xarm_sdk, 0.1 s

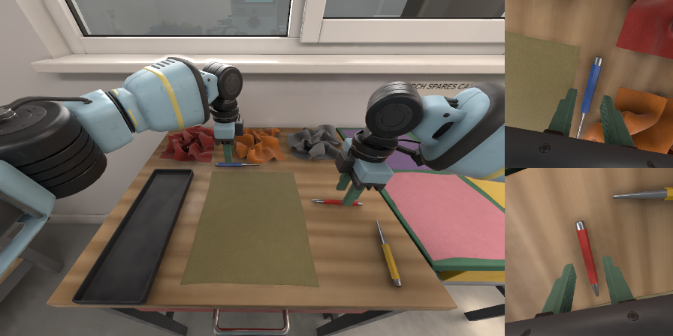R 516 -223 825, 0 0 -100, -100 7 0, 35. L 663 69 825, 0 1 -100, 100 0 -1, 31. Base. Head 0 42. Camera 247 0 1149, 74 0 -67, 0 -100 0
right.set_servo_cartesian([516.1, -222.9, 824.5, -180.0, 0.3, -93.9])
right.set_gripper_position(270)
left.set_servo_cartesian([662.9, 68.7, 825.5, -179.7, -0.5, 89.9])
left.set_gripper_position(239)
base.move(0.0, 0.0, 0.0)
head.move(-0.1, 42.0)

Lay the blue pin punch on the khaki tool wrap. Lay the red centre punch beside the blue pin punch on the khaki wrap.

right.set_servo_cartesian([516.1, -222.9, 822.9, -180.0, 0.3, -93.9])
left.set_servo_cartesian([662.9, 69.3, 823.9, -179.7, -0.5, 89.9])
